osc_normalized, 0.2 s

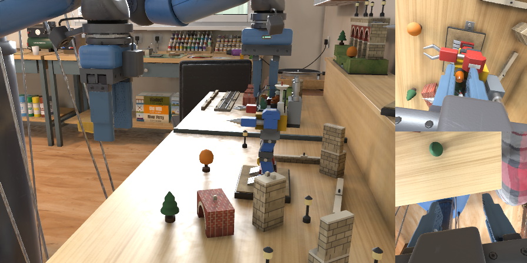R 299 -221 978, 0 0 -100, 0 -100 0, 60. L 514 38 993, 0 0 -100, 100 -1 0, 20. Base. Camera 540 -748 1138, -20 94 -29, 98 20 0

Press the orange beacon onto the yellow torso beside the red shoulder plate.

[0.000, 0.000, 0.000, 0.000, 0.000, 0.000, -0.28, 0.001, -0.004, 0.111, -0.032, -0.051, 0.000, 0.58, 0.000, 0.000, 0.000]
